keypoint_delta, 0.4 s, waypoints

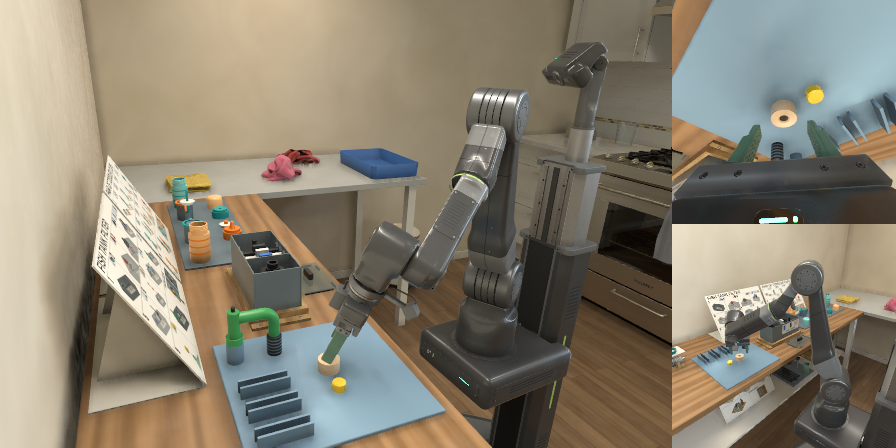R 9 509 755, -39 91 9, -23 -1 -97, 66. Base. Camera 573, 1 34 94, 100 -3 0

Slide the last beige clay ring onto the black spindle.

R493534502 B500500500
